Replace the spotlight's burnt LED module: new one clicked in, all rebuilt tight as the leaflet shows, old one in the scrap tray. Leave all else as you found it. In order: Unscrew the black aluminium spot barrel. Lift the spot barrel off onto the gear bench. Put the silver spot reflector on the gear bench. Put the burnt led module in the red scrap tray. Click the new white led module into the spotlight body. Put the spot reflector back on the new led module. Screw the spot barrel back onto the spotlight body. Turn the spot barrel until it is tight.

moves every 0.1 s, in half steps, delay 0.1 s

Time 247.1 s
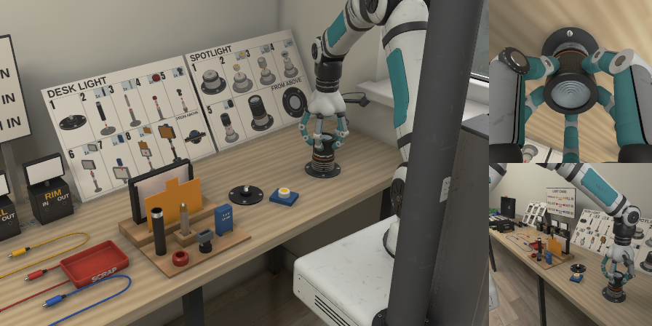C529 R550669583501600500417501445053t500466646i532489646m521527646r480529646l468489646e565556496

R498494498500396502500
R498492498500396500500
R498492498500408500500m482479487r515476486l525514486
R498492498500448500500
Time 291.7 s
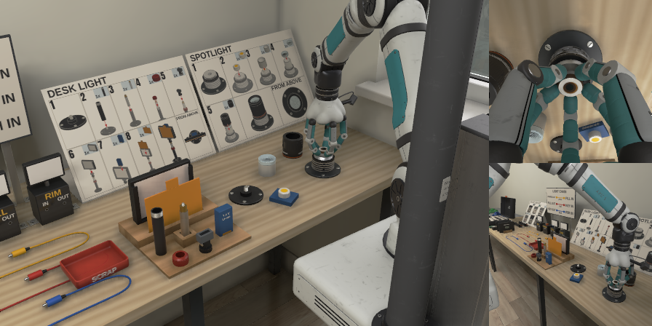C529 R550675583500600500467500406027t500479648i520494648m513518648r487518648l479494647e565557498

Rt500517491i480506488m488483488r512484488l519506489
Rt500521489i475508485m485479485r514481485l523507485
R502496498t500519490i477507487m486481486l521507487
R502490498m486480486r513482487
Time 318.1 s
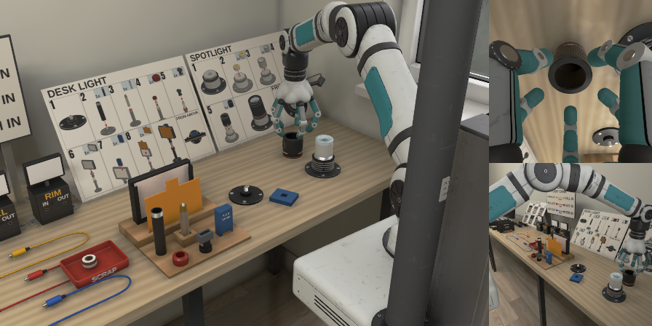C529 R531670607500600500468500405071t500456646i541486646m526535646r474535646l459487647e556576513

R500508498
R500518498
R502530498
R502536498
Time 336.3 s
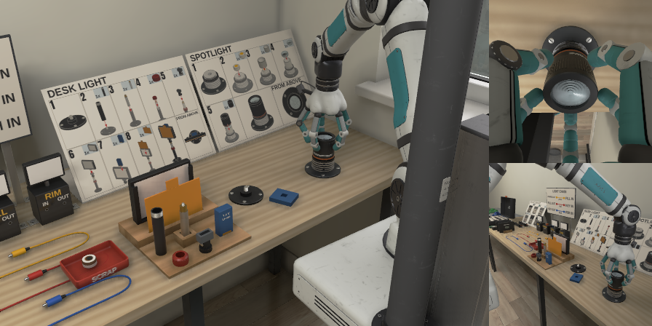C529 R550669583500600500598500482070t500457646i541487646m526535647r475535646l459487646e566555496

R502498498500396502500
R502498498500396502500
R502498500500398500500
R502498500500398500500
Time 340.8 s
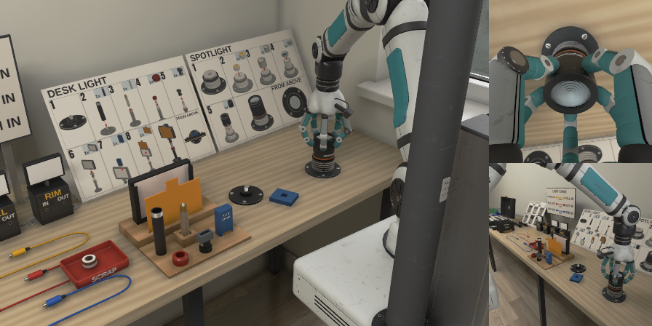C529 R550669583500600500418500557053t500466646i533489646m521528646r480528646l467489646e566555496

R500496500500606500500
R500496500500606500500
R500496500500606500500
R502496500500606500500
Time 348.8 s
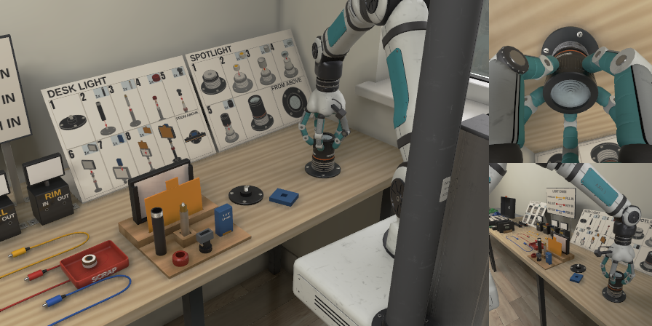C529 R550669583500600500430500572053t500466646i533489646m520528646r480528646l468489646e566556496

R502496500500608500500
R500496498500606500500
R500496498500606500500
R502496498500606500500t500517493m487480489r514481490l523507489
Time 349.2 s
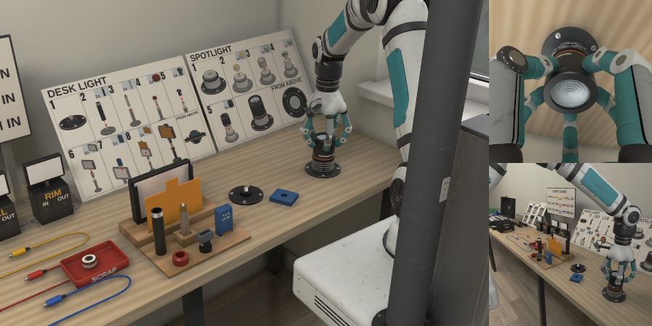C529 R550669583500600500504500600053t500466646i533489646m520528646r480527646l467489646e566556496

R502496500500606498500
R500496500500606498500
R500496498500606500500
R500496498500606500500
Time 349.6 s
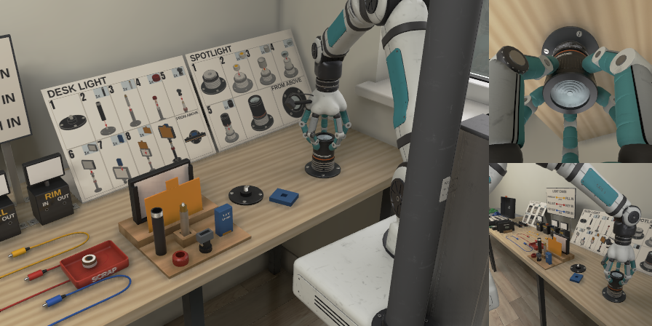C529 R550669583500600500574500567053t500466646i533489646m520528646r480527646l467489646e566556496

R502496500500608500500
R500496500500608500500
R500496498500606500500
R500496498500606500500
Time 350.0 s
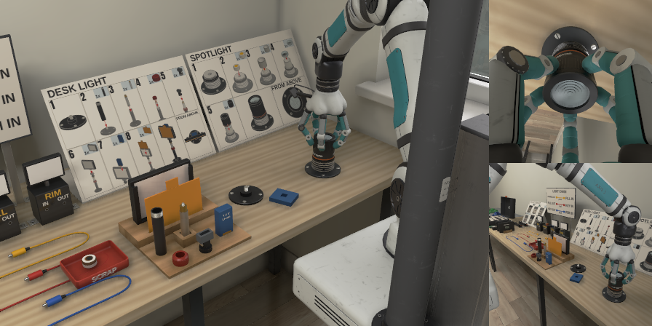C529 R550669583500600500600500493053t500466646i533489646m520528646r480528646l467489646e566556496

R500498500500606500500
R500496500500606500500
R500496500500600500500
R500496500500562500500
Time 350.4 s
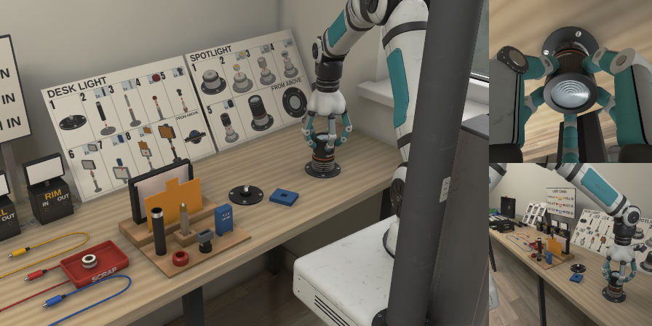C529 R550669583500600500564500424053t500466646i533489646m520528646r480528646l468489646e566556496

R500496498500522500500
hold
hold
Rt500512495i482506493m490485493r510486493l517504493
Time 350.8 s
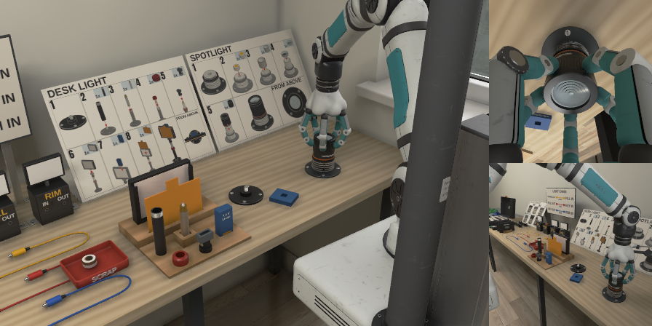C529 R550669583500600500541500409053t500466646i533489646m520528646r480528646l468489646e566556496

R502498500t500504498i494502498m497495498r504495498l506502498
Rt500499500i501500500m500500501r500501500l499500500
R500498498500498500500m501500500
R500498498500496500500t500499500r500500499
R502500498500486500500i500499500m500500499r499500500l499500500
R502500500500450500500t500497500i502499500m501502500r498502500l497499500
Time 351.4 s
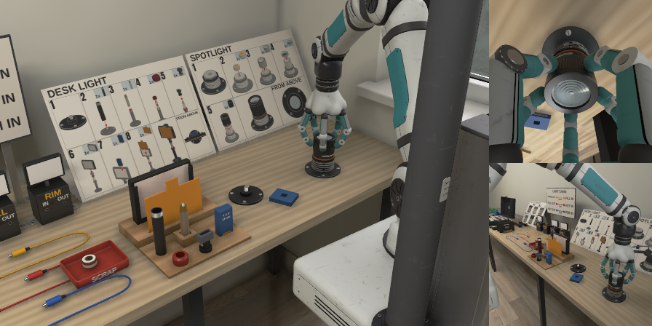C529 R549669583500600500543500410057t500464646i535489646m522530646r479530646l466489646e566556496

R502498500500414500500t500495500i505498500m503504500r497505500l494498500
R502498498500398500500t500495500m504505500r496506500
R502498498500396500500m503503500r498504500
R500498498500396502500
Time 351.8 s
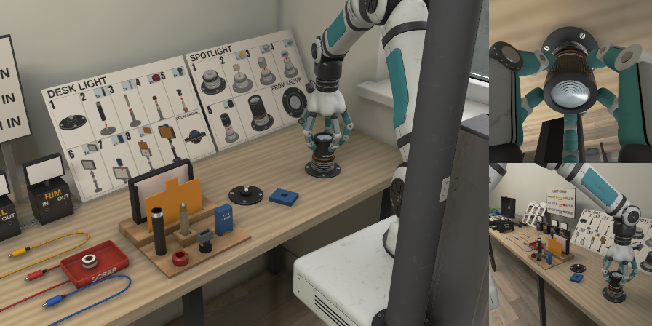C529 R550669583500600500588500453068t500459646i540487646m525534646r475534646l461487646e566556496

R500498500500394502500
R502498498500394500500t500499500
R502498498500396500500
R502498498500396500500
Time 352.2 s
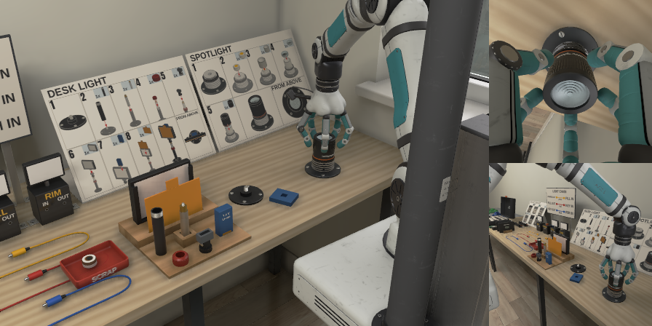C529 R549669583500600500595500530070t500457646i540487646m525534646r475535646l460487646e566555496

R502498500500396500500
R502498500500394500500
R500498500500394500500
R500498498500396500500
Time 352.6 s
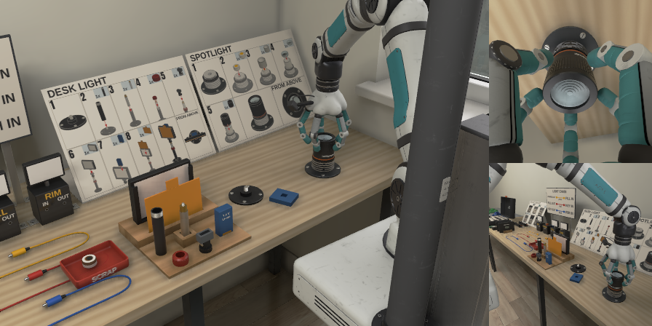C529 R550669583500600500546500589070t500457646i540487646m525534646r475535646l460487646e566555496

R502498498500396500500
R502498498500394500500
R502498498500394500500
R500498498500396500500
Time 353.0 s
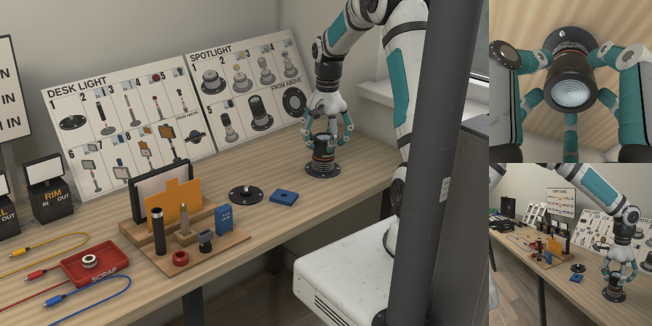C529 R550669583500600500469500595070t500457646i540487646m525534646r475535646l460487646e566555496

R500498500500396500500
R502498500500406500500
R502498498500444500500
R502498498500480500500
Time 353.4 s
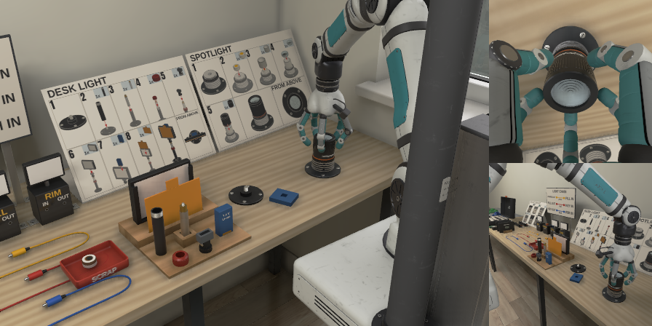C529 R550669583500600500414500551070t500457646i540487646m525534646r475535646l460487646e566555496

hold
hold
R500498498500502500500t500501500i499500500m499499500r500499500l501500500
Rt500504500i495501500m497496500r502496500l504502500
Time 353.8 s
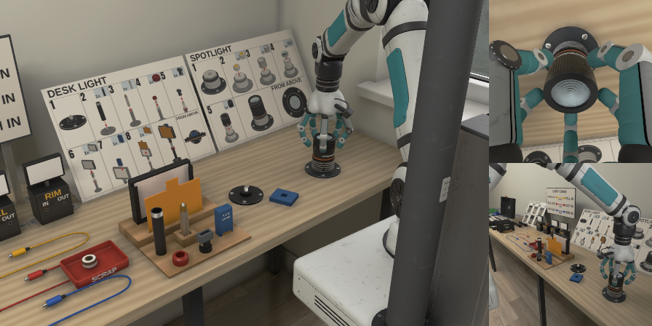C529 R550669583500600500412500548070t500457646i540487646m525534646r475535646l460487646e566555496

Rt500508500i492503500m495493500r504494500l508503500
R502498500500504500500t500510500i490503500m494492500r506492500l510503500
R502498500500520500500t500504500i496502500m497497500r505493500l504501500
R502500500500542500500t500498500i501500500m500501500r502497500l498499500
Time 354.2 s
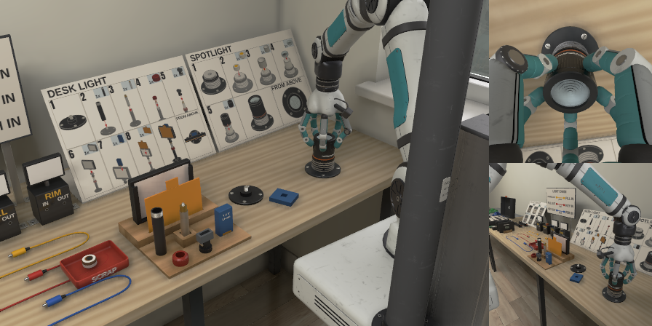C529 R550669583500600500414500551056t500464647i534489647m521529647r479529646l466489647e566556496

R500500498500568500500t500509497i486505495m491489495r506490496l513504495
R502500498500588500500t500520492i473509487m483478488r514480489l527508488
R502498498500596500500t500528486i464512478m478470479r520471480l537511479
R502498498500598500500t500526487i465511479
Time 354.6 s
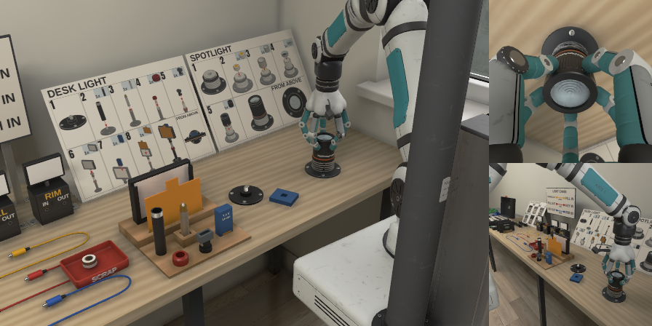C529 R549669583500600500453500588053t500466646i532490646m520527646r480528646l467490646e566556496

R502498500500598500500t500525488m479471480l535511480
R502498500500600500500i466511480
R502498500500600500500
R502498498500598500500
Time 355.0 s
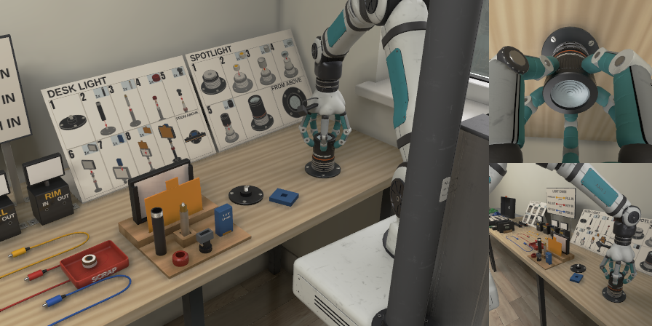C529 R549669583500600500526500597052t500466646i532490646m520527646r480528646l467490646e566556496

R502498498502598500500
R502498498502594500500
R502498498500576500500
R502498500500558500500
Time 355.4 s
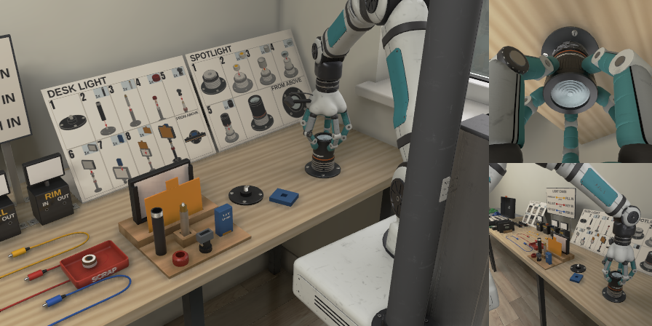C529 R550669583500600500582500557052t500466646i532490646m520527646r481528646l467490646e566555496

R500498500500548500500
R500498498500546500500
R500498498500548500500r517470481l535509480
R500498500500548500500
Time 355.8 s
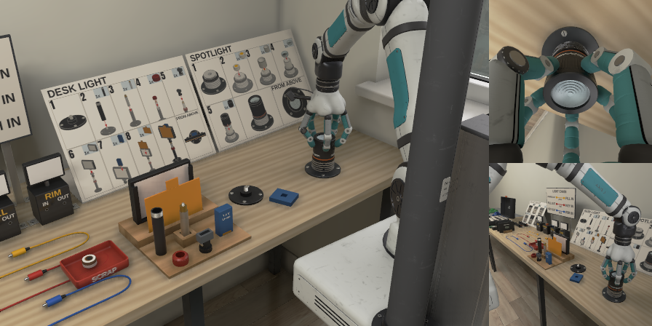C529 R550669583500600500597500524052t500466646i532489646m521526646r482529645l467491646e566556496

R502496500500548500500
R502496500500548500500i467515480m475474480r514468481l536506480
R500496500500548500500i468519480r511466482l536501481
R502498498500500500500i470523480m469479481r508464482l536496481
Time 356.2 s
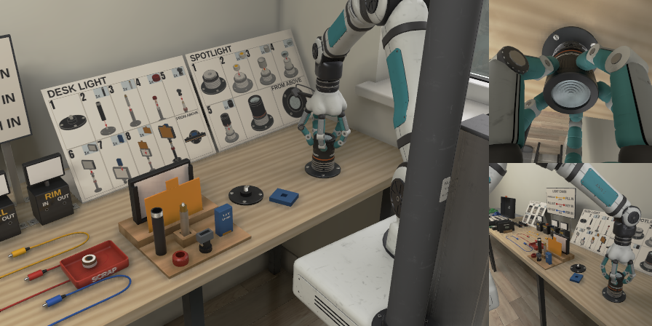C529 R549669583500600500600500491053t500466646i529483645m527522645r487532645l466498645e566556496

Ri473526481m467481481r506463481l538491481
R501498496i473526481m468481481r507463481l539491480
Ri474526481m470481481
hold
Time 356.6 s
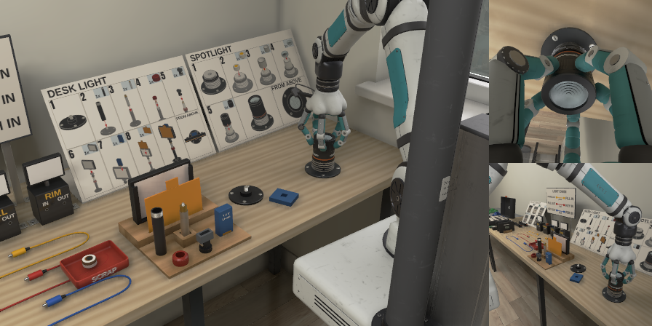C529 R550669583500600500600500496052t500466646i528484645m523523645r483531646l465493646e566556496

R502498498500500500500i475527481m470482481r509463480l540495479
hold
Ri476528481m470482482r509463480l541494479
hold
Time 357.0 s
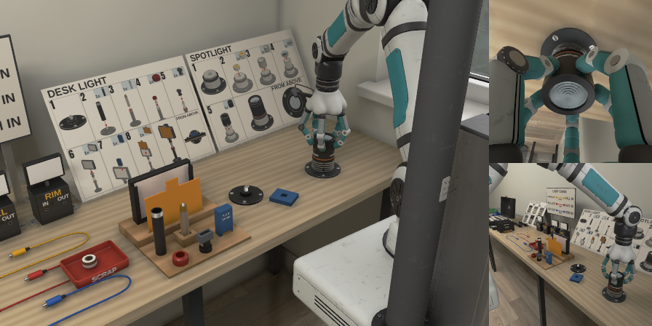C529 R550669583500600500600500498052t500466646i528485645m522524645r481530646l464492646e566556496

Ri477529481m470482482r509462480
R502498498500500500500
hold
Ri476526482m470482482l541498479
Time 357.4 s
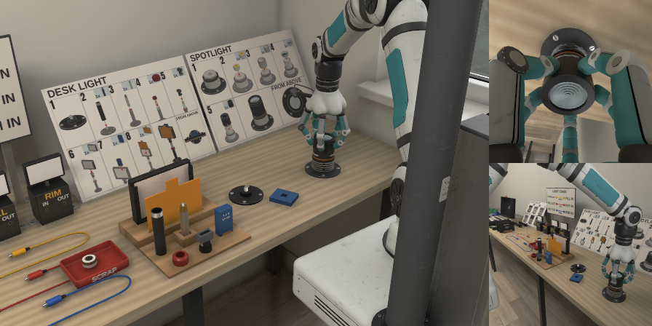C529 R549669584500600499600500502052t500466646i529489645m520525645r478529646l465488646e566556497

hold
R501498496500508500500t500517493i483518490m480486489r511475488l529502488
R501498494500510500500t500504498i496505498m495497498r502494498l507500498
R503498491500512500500t500499500i501500500m501500500r501500500l501500500
R503498491500508500500r499500500l500499500
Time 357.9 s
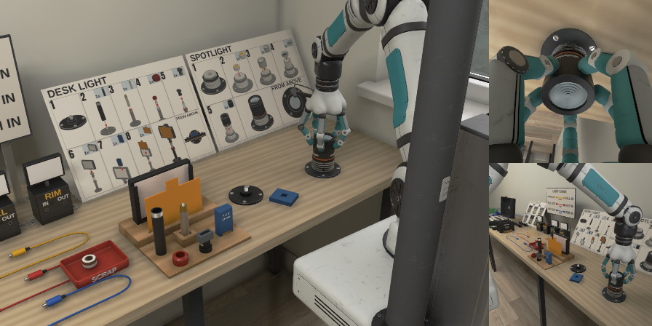C529 R549669583500600499600500500054t500465646i529488646m522525646r478530646l464489647e566556497

R503498491500502500500t500499500i500501500m498501500l500499500
Ri500502500m498501500r499500500l499499500
R501492496t500497500i502501499m499503499r498502500l496498500
R501480496t500492500i509500499m502509500r496506500l493498500
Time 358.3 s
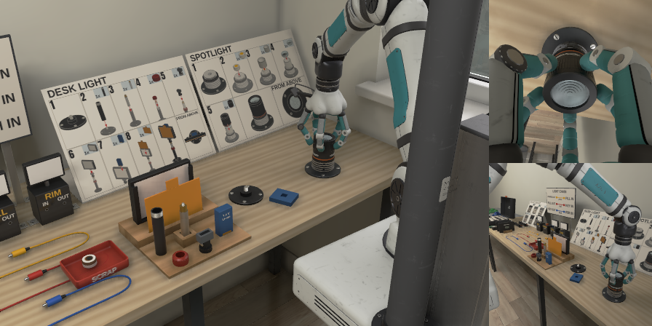C529 R549669583500600500600500498058t500463646i533486647m524527646r477530646l463488647e566556496

R501462496t500489500i514499499m504514499r494509500l491497499
R503438491t500489500i515497500m506513500r494509500l491497499
R503426485504500501500t500494500i509498501m504507500r497506500l494498500
R507438470513500504500i503499501m502502501
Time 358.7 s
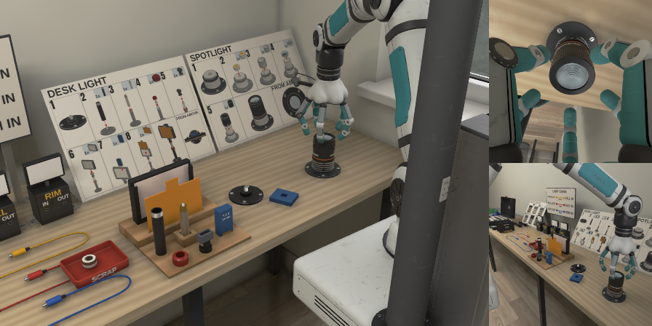C529 R550659582500600500600500498082t500451646i547485646m528540646r471539646l454485646e566553492

R509454458521502504500
R509466452529502505500
R511474447534502506500
R512478441534502508500
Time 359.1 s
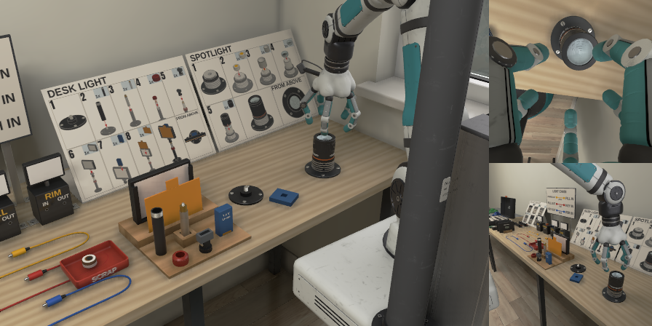C529 R551650573496598518600504497084t500450646i548484647m529541647r471541646l452484647e569544475

R511480439534502508500
R512482443532502506500
R511484449527502505500
R507488462519502505500
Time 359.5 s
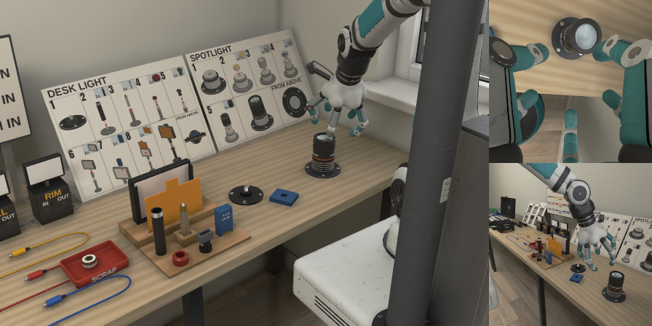C529 R553646561492590542599510498084t500450646i548484647m529541647r471541646l452484647e574538451

R504492477513502502500
R503496491
hold
hold
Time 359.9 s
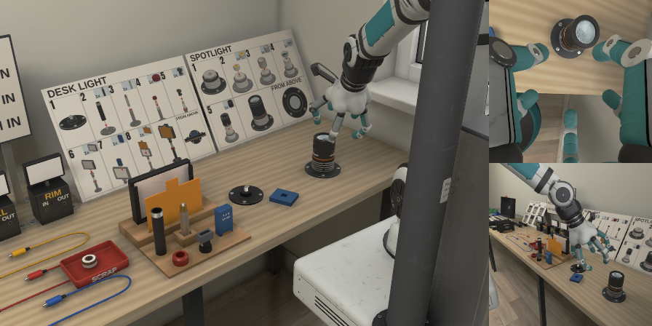C529 R554644557491586549599512497084t500450646i548484647m529541647r471541646l452484647e576537441

hold
hold
hold
hold
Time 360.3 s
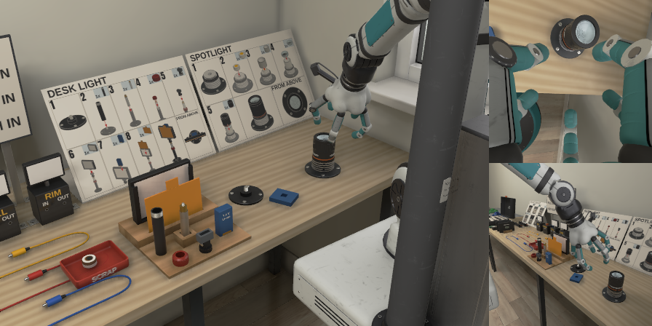C529 R554644557491587549599512497084t500450646i548484647m529541647r471541646l452484647e576537441

hold
hold
hold
hold
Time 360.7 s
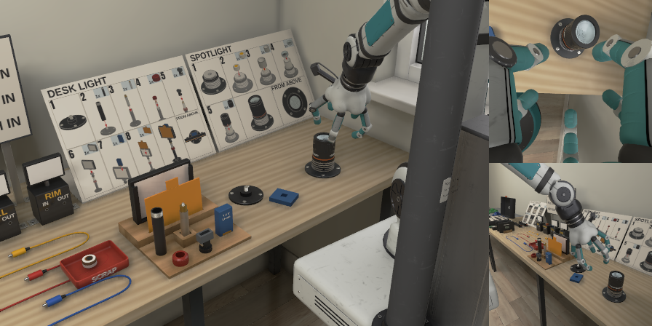C529 R554644557491587549599512497084t500450646i548484647m529541647r471541646l452484647e576537441

done
